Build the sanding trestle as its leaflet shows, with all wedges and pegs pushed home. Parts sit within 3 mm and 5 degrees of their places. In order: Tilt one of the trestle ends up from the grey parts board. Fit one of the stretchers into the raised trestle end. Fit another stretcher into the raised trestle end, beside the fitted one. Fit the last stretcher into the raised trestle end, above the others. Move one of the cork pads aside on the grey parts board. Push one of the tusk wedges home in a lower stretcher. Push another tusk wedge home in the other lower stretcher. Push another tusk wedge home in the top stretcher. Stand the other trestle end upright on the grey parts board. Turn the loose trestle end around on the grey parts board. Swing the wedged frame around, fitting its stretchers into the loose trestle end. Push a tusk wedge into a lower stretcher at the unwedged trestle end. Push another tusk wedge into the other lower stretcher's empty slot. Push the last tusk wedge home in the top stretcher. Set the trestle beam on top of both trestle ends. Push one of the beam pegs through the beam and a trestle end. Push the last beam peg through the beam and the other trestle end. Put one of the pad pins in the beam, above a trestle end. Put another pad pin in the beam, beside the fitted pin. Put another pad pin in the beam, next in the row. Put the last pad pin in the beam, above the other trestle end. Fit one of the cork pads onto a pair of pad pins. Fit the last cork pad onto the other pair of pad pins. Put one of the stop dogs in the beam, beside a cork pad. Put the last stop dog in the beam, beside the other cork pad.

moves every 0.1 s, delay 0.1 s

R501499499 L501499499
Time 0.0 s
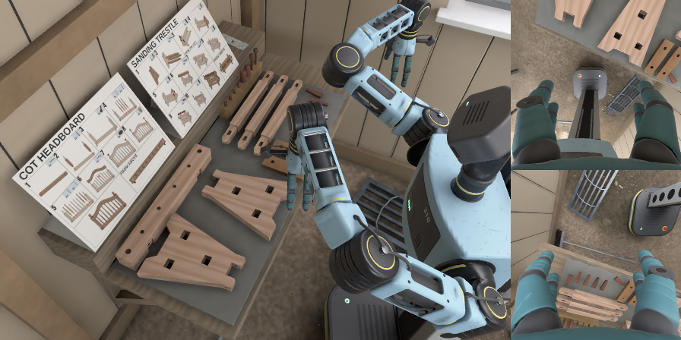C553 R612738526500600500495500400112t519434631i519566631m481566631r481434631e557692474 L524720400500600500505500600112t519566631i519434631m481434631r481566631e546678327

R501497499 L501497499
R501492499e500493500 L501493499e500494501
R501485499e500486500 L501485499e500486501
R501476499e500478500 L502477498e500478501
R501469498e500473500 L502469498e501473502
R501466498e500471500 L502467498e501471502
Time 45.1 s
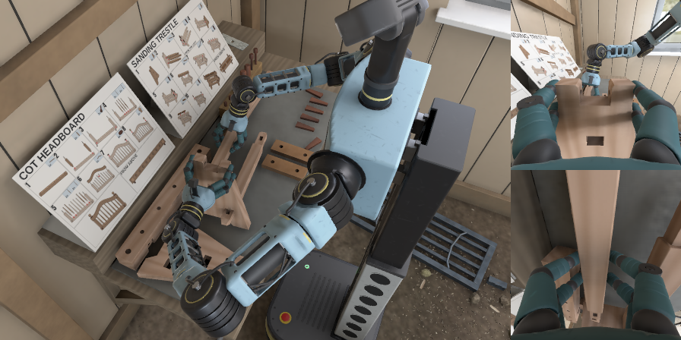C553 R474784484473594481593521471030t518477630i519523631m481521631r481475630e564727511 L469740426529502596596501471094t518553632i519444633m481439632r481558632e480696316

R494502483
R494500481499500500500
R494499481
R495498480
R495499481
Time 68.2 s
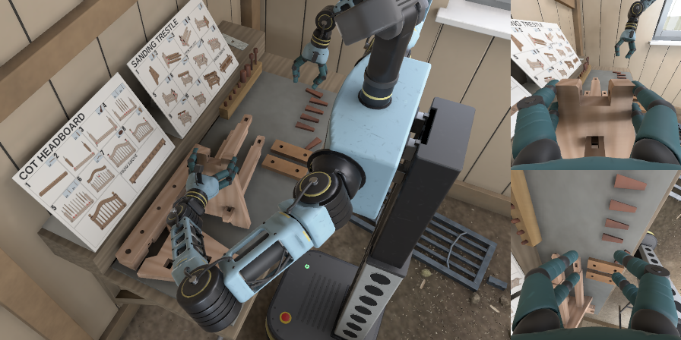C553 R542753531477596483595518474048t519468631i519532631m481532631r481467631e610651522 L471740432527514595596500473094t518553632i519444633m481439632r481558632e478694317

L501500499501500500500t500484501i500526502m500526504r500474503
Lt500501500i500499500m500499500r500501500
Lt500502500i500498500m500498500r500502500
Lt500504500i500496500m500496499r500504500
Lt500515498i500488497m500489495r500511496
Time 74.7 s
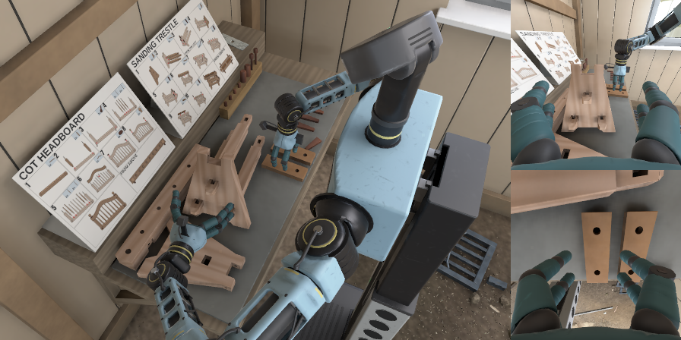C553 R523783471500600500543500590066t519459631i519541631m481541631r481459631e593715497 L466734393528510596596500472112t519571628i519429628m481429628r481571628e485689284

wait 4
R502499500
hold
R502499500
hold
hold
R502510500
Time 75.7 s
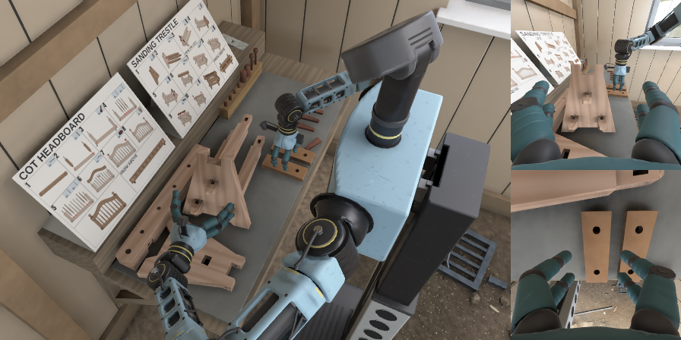C553 R523783471500600500543500590066t519459631i519541631m481541631r481459631e593714497 L466734393528510596596499472112t519571628i519429628m481429628r481571628e485689284

R502520500
R502527499
R501528500500500501500
R501528499
R501526500
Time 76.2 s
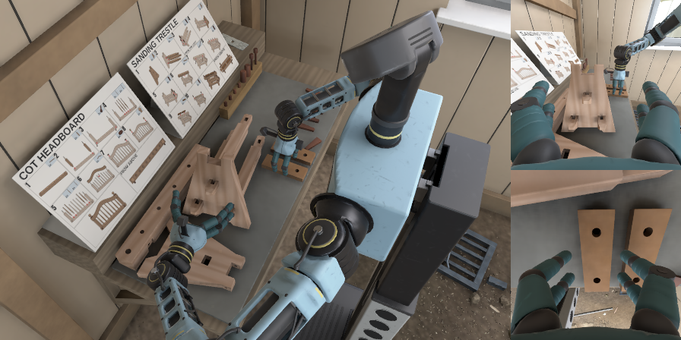C553 R523791471500600500543500590066t519459631i519541631m481541631r481459631e593717496 L466734393528510596596499472112t519571628i519429628m481429628r481571628e485689284

R501519500
hold
hold
hold
hold
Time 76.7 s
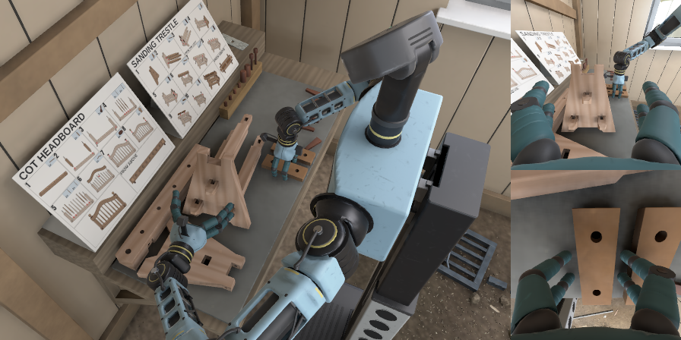C553 R523797471500600500543500590066t519459631i519541631m481541631r481459631e593719494 L466734393528510596596499472112t519571628i519429628m481429628r481571628e485689284

Rt500505500i500495500m500495500r500506500
hold
Rt500505500i500495500m500495500
Rt500505500i500495500m500495500r500505500
R501500499t500505500i500495500m500495500r500505500
Rt500505500i500495500m500495500r500505500
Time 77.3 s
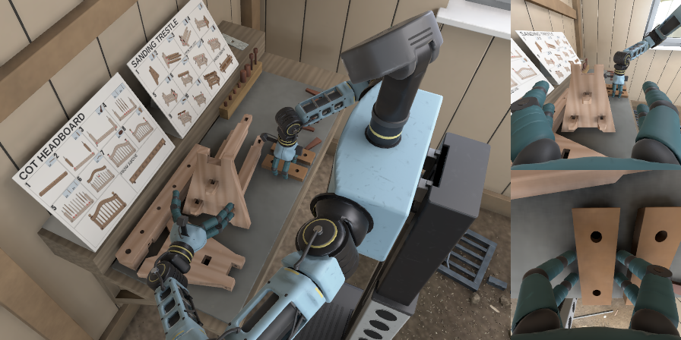C553 R523797471500600500543500590051t519467631i519534631m481534631r481467631e593719494 L466734393528510596596499472112t519571628i519429628m481429628r481571628e485689284

Rt500505500i500495500m500495500r500505500
Rt500502500i500499500m500499500r500505500
Rt500506498i500490498m500490498r500510498
Rt500519494i500470491m500470491r500528491
Rt500530488i500455479m500455479r500543479
Rt500532487i500452475m500452475r500546476
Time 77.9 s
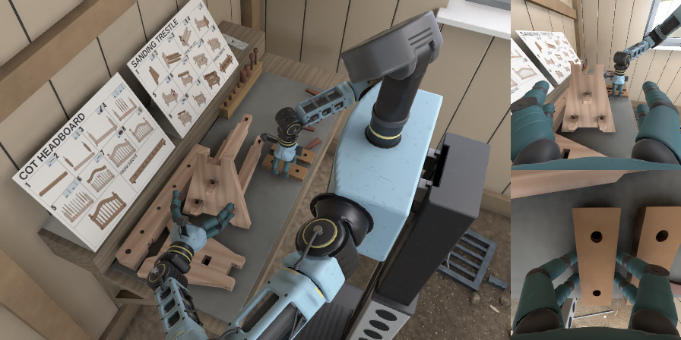C553 R523797471500600500543500590043t519472630i519531631m481531631r481471630e593719494 L466734393528510596596499472112t519571628i519429628m481429628r481571628e485689284

R501496500
R501480500
R501462502t500530488
R500447510499503501500
R500442521498506501500
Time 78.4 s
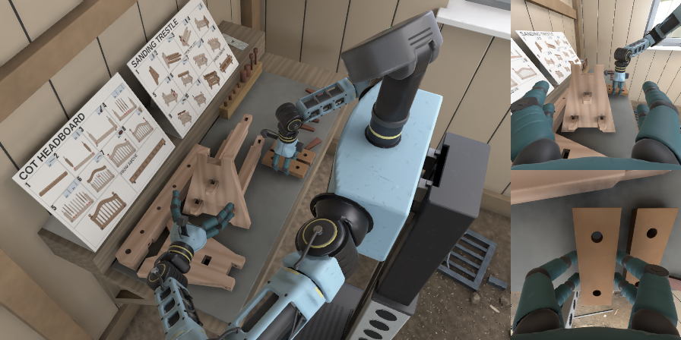C553 R523790471499600500543500590043t519472630i519531631m481531631r481472630e593717495 L466734393528510596596499472112t519571628i519429628m481429628r481571628e485689284

R499442535497511502500
R499444547496514503500
R497446555496516504500
R496448560495516504500
R494452563496511502500
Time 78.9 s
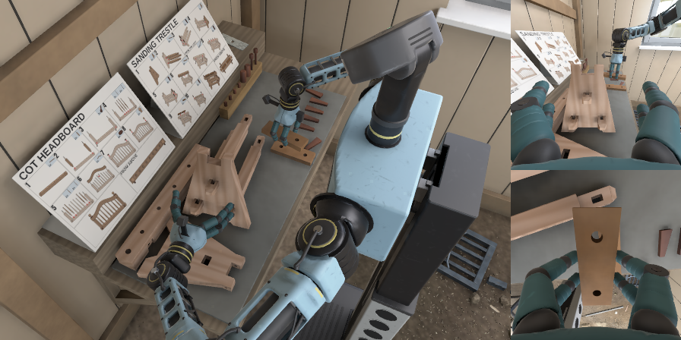C553 R522769486495600496556506582043t519472630i519531631m481531631r481472630e598701503 L466734393528510596596499472112t519571628i519429628m481429628r481571628e485689284

R491458566497505500500
R487468570499495497500
R483482570500487495500
R479505563502483494500
R477528552503483495500
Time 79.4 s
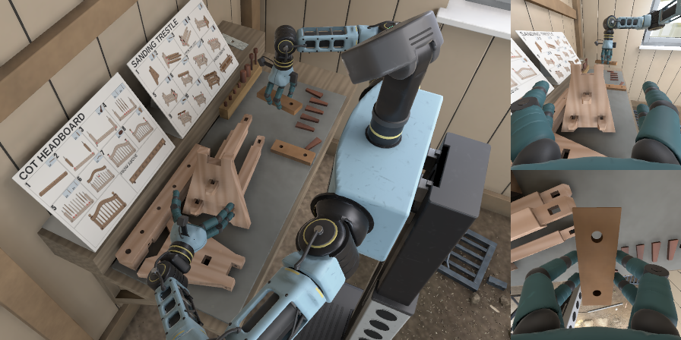C553 R518756513497600493556508582043t519472630i519531631m481531631r481472630e596696505 L466734393528510596596500472112t519571628i519429628m481429628r481571628e485689284

R476549537505487497500
R477563525506491499500
R478570516506495501500
R480572512506496502500
R486562508
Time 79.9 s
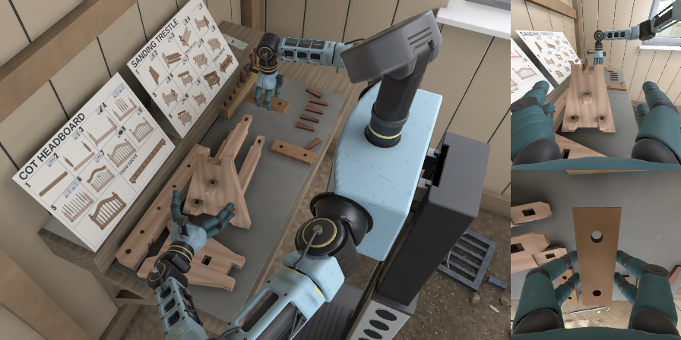C553 R508776526501600496544503590043t519472630i519531631m481531631r481472630e580709502 L466734393528511596596500472112t519571628i519429628m481429628r481571628e485689283

R491551504
R496541501
R499534500
R500523499
hold
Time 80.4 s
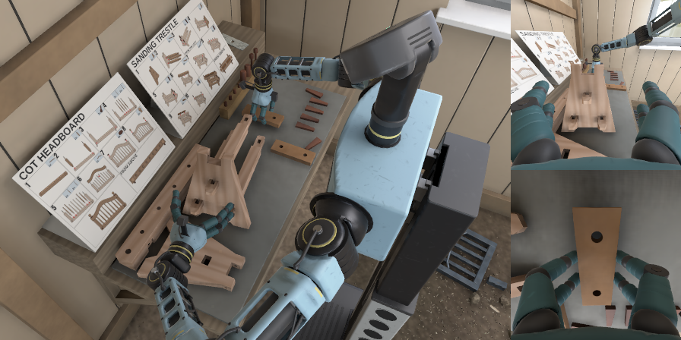C553 R505794528500600499543501590043t519472630i519531631m481531631r481472630e572716497 L466734393528511596596500472112t519571628i519429628m481429628r481571628e485689283

R501505499
hold
hold
hold
Rt500523492i500462484m500462484r500536485 Lt500494503i500505503m500506503r500493503
Rt500508498i500486497m500486497r500513497 Lt500487503i500511503m500512503r500487503
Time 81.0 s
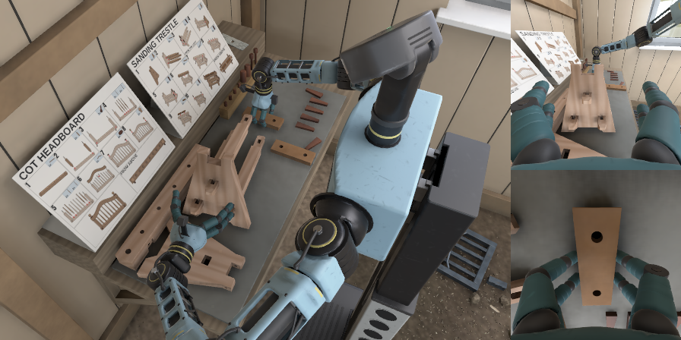C553 R505796528500600500542500591043t519472630i519531631m481531631r481472630e571717496 L466734393528510596596499472112t519571629i519429628m481429628r481571628e485689283

Rt500499500i500501500m500501500r500499500 Lt500488502i500511502m500512502r500488502
Rt500497500i500503500m500503500r500497500 Lt500487500i500511501m500513501r500487501
Rt500496500i500505500m500505500r500496500 Lt500489500i500513500m500512500r500488500
Rm500503500 Lt500489500i500512500m500512500r500489500
Ri500502500 Lt500488500i500512500m500511500r500489500
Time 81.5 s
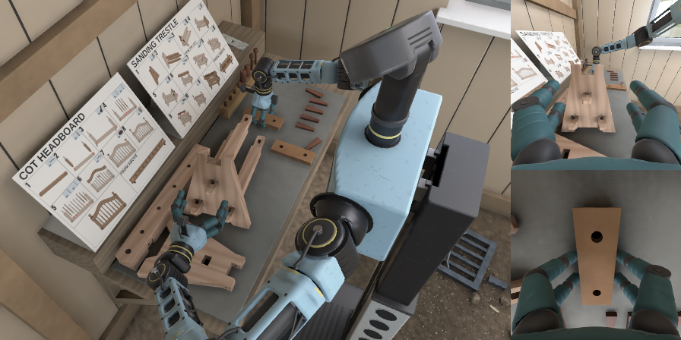C553 R505796528500600500542500591050t519468630i519534631m481534631r481468631e571717496 L466734393528510596596499472093t519553631i519444631m481445631r481554631e485689283

Rt500498500r500497500 Lt500489500i500512500m500512500r500489500
Rt500497501 Lt500489500i500512500m500511500r500489500
Lt500488500i500512500m500511500r500489500
Lt500488500i500512500m500512500r500489500
Lt500488500i500512500m500512500r500488500
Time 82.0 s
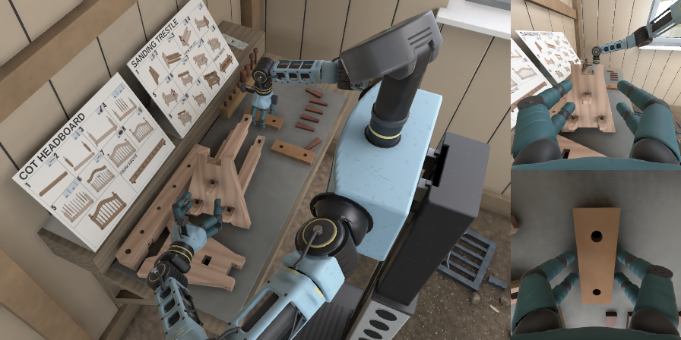C553 R505796528500600500542500591056t519464631i519536631m481536631r481465630e571717496 L466734393528510596596499472054t519533631i519463631m481463631r481537631e485689283

Lt500495500i500512500m500512500r500488500
Lt500496500i500505500m500505500r500494500
Li500505500m500505500r500495500
Lt500493498i500507498m500508498r500492498
Lt500499500i500501500m500502500r500498500
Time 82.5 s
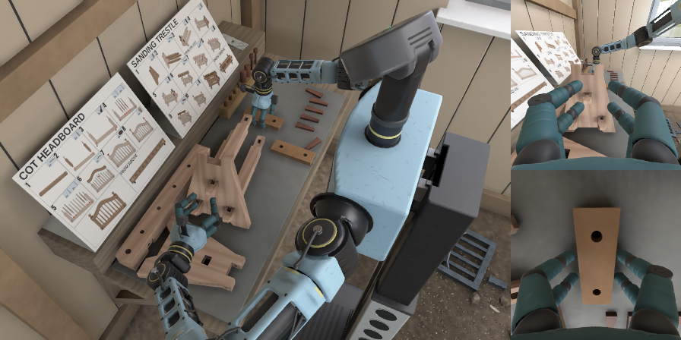C553 R505796528500600500542500591056t519464631i519536631m481536631r481465630e571717496 L466734393528510596596499472033t519524631i519475631m481476631r481525631e485689283

Li500501500
hold
Lm500499500r500501500
R501496499
R505477498
R512458497e525487511
R531455492
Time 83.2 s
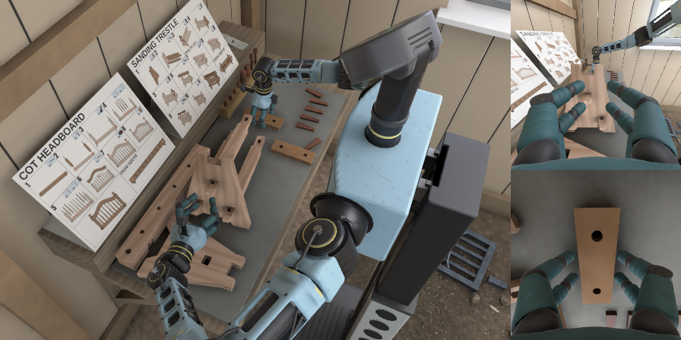C553 R505793528499600500542500591056t519464631i519536631m481536631r481465630e574716498 L466734393528510596596499472030t519523631i519477631m481477631r481523631e485689283

R551466487500500500500
R567479482
R574487480
R576490478
R575493477
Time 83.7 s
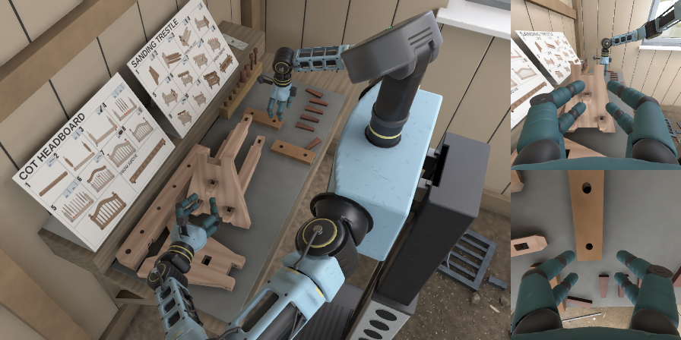C553 R523783524499600501543499590056t519464631i519536631m481536631r481465630e594705502 L466734393528510596596500472030t519523631i519477631m481477631r481523631e485689283

R567502478
R556511481
R538513487
R522509493
hold
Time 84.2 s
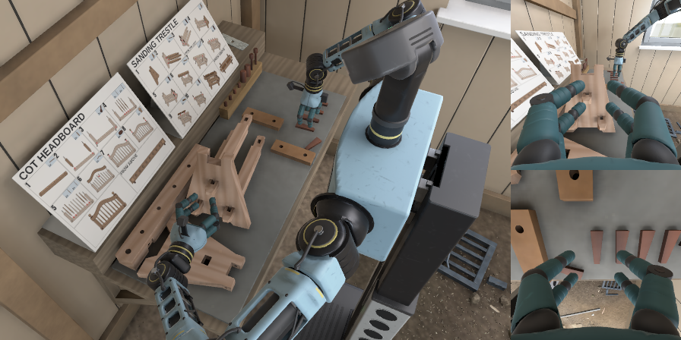C553 R548784517499600501542500591056t519464631i519536631m481536631r481465630e604678505 L466734393528510596596499472030t519523631i519477631m481477631r481523631e485689284

hold
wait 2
R501499499
hold
Rt500512500i500488500m500488500r500512500
hold
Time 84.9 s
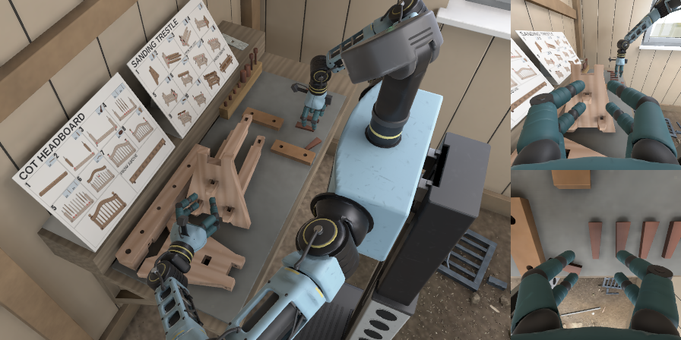C553 R550785516500600500543500590056t519464631i519536631m481536631r481465631e604677505 L466734393528510596596499472030t519523631i519477631m481477631r481523631e485689284

Rt500510500i500489500m500489500
Rt500508498i500487497m500487497r500512497
Rt500502500i500497500m500497500r500502500
Rt500509498i500488497m500487497r500512497
R501506499t500499501i500503501m500503501r500497502
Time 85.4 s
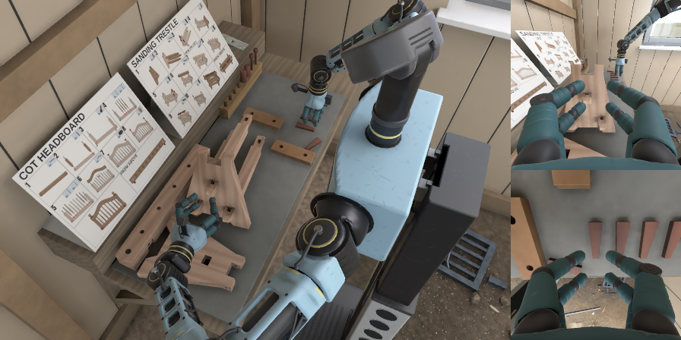C553 R550785516500600500543500591026t519478630i519521630m481520630r481479630e604677505 L466734393528510596596499472030t519523631i519477631m481477631r481523631e485689284

R502518498
R502530498500501499500t500495501r500494502
R502536498i500503501
R501531498
R501520499
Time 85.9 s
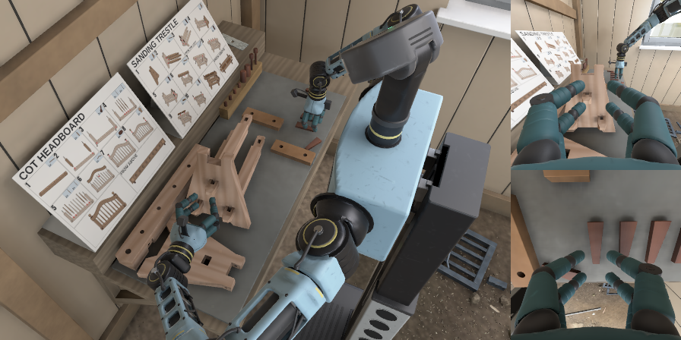C553 R550792516500600500543500590029t519477631i519523631m481522631r481477631e605685504 L466734393528511596596499472030t519523631i519477631m481477631r481523631e485689284

hold
hold
R501501499
hold
hold
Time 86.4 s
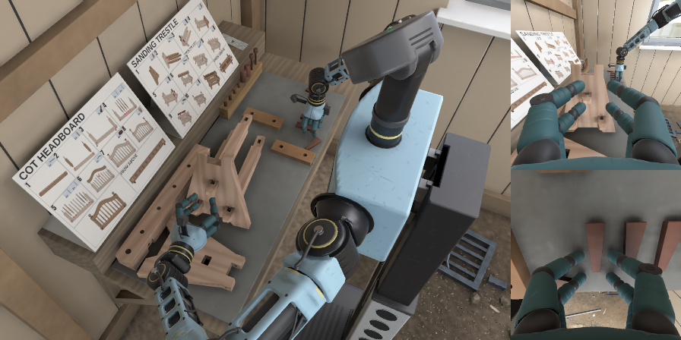C553 R550797516500600500543500590030t519477631i519523631m481523631r481477631e605691503 L466734393528510596596500472030t519523631i519477631m481477631r481523631e485689284

Rt500504500i500495500m500496500r500505500
hold
Rt500504500m500496500
Rt500504500i500495500m500496500r500505500
Rt500504500i500495500m500496500r500505500
Rt500504500i500495500m500496500r500505500
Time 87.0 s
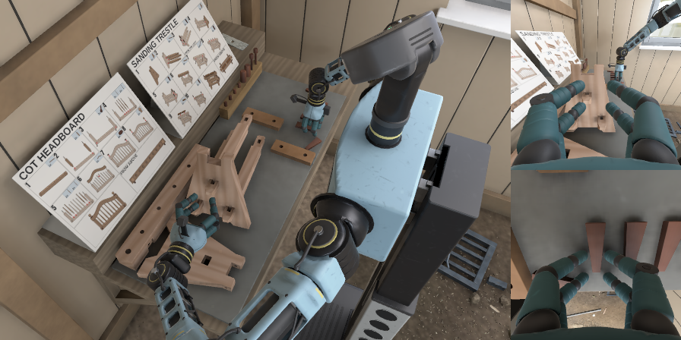C553 R550797516500600500543500590021t519482631i519519631m481518631r481482631e605691503 L466734393528510596596500472030t519523631i519477631m481477631r481523631e485689284

Rt500504500i500495500m500496500r500505500
Rt500504500i500495500m500496500r500505500
Rt500499500i500499500m500496500r500505500
Rt500499500m500496500r500505500
Rm500496500r500505500
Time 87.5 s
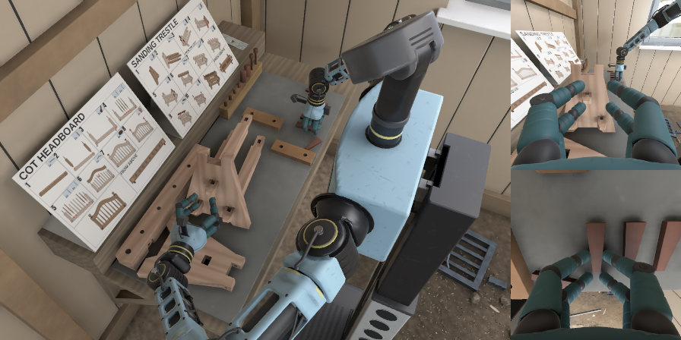C553 R550797516500600500543500590015t519485631i519516631m481512631r481488631e605690503 L466734393528510596596500472030t519523631i519477631m481477631r481523631e485689284

Rm500496500r500505500
Rm500496500r500505500
Rm500496500r500504500
Rr500501500
Rt500504499i500494498m500496498r500505498
Rt500507497i500489496m500491495r500510495
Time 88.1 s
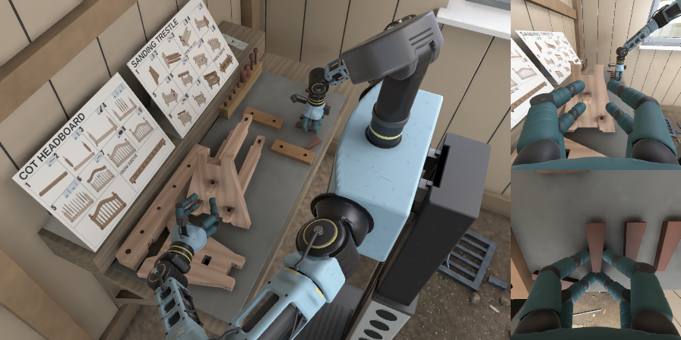C553 R550797516501600500543500590015t519485631i519516631m481507631r481494631e605691503 L466734393528510596596499472030t519523631i519477631m481477631r481523631e485689284

Rt500509497i500486495m500488494r500513494
Rr500512494
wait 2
R498480497500499501500 L503496508501497493500
R494460493500498502500 L504492517501493486500
R484447483500495503500 L506488525501491480500
